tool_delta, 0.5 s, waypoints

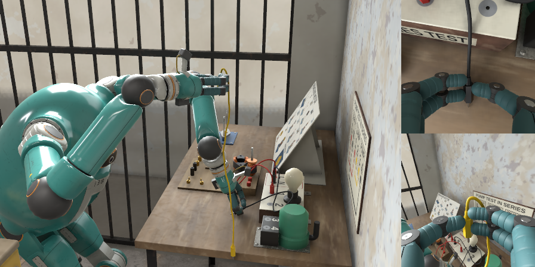R 47 299 1107, 78 7 62, 63 -1 -78, 4, tips 0 -12 130, 12 8 131, -12 10 131. L 119 761 1275, 42 91 1, -7 4 -100, 6, tips 0 13 130, 12 -10 131, -12 -11 131. Base. Camera 778, 0 37 93, 100 1 0

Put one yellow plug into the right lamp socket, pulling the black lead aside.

R500500500500500500496t500515489i500489493m500486492 L500500498500500500494t500496498i500503499m500504498 B500500500
